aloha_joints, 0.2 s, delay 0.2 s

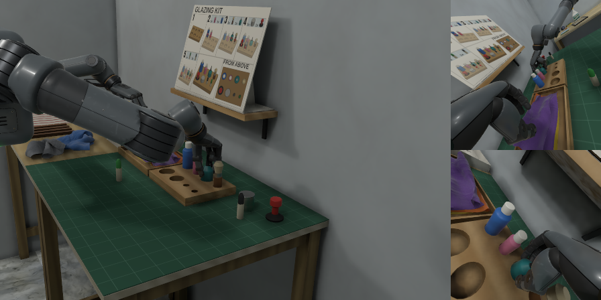R joints 52 48 -70 103 33 -59 54, 617 -84 57, 3 -9 -100, 94 35 0, 31, tips 16 21 124, 25 68 125, 6 69 124, -13 41 60. L joints 4 64 -2 117 94 -57 -33, 528 272 147, 15 -21 -97, -55 79 -25, 28, tips 17 -24 123, 26 -69 125, 6 -69 124, -13 -40 66. Torso joints 651. Base. Camera -39 -1109 531, 55 77 -32, 82 -56 5
[0.062, 1.125, -0.032, 2.041, 1.637, -1.003, -0.583, 0.30, 0.017, -0.024, 0.123, 0.026, -0.069, 0.125, 0.006, -0.069, 0.124, -0.013, -0.040, 0.066, 0.905, 0.846, -1.216, 1.791, 0.571, -1.025, 0.939, 0.32, 0.016, 0.021, 0.124, 0.025, 0.068, 0.125, 0.006, 0.069, 0.124, -0.013, 0.041, 0.060, 0.651, 0.000, 0.000, 0.000]

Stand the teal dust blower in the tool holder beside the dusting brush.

[0.062, 1.125, -0.031, 2.041, 1.637, -1.003, -0.583, 0.30, 0.017, -0.024, 0.123, 0.026, -0.069, 0.125, 0.006, -0.069, 0.124, -0.013, -0.040, 0.066, 0.903, 0.847, -1.217, 1.793, 0.570, -1.026, 0.939, 0.43, 0.016, 0.016, 0.124, 0.027, 0.077, 0.125, 0.006, 0.077, 0.124, -0.013, 0.041, 0.061, 0.651, 0.000, 0.000, 0.000]
